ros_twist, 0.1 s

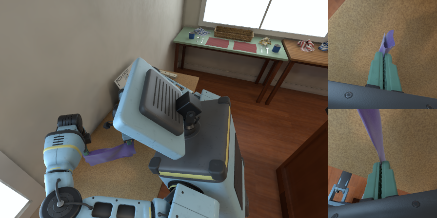R 380 -14 1033, 0 0 -100, 58 -82 0, 2. L 547 106 1034, 0 1 -100, 58 -82 -1, 2. Base. Camera 79 412 1749, 20 -69 -69, -95 -31 3

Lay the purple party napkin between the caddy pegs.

right_twist: {linear: {x: 0.000, y: 0.000, z: 0.000}, angular: {x: 0.00, y: 0.00, z: 0.00}}
right_gripper: {position: 0.000}
left_twist: {linear: {x: 0.000, y: 0.000, z: 0.000}, angular: {x: 0.00, y: 0.00, z: 0.00}}
left_gripper: {position: 0.005}
cmd_vel: {linear: {x: 0.006, y: -0.027}, angular: {z: -0.07}}
